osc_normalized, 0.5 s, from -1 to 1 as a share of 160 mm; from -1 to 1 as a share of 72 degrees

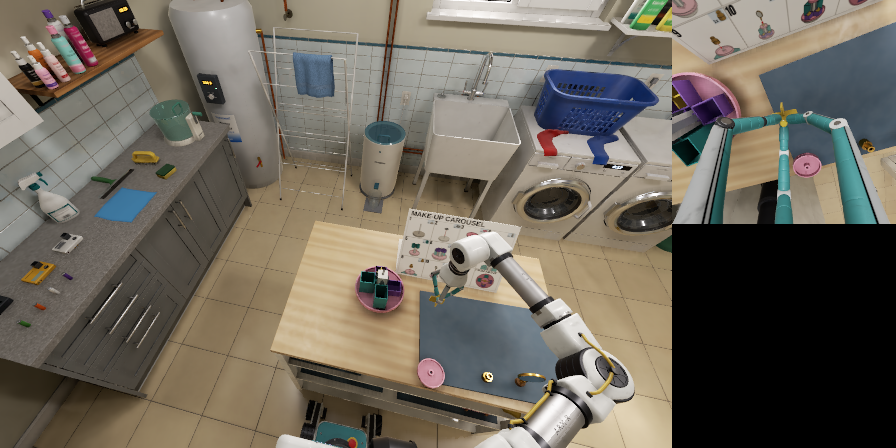R 552 -274 150, 0 0 -100, -76 -65 0, 8, tips 0 -11 199, 9 5 198, -8 5 199. Base. Camera 55 4 1110, 61 12 -78, 19 -98 -1

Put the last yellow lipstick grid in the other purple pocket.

[0.211, 0.690, 0.050, 0.000, -0.001, 0.098, 1.00, 0.000, 0.000, 0.000, 0.000, 0.000, 0.000, 0.010, 0.002, -0.005, 0.000, 0.000, 0.000]
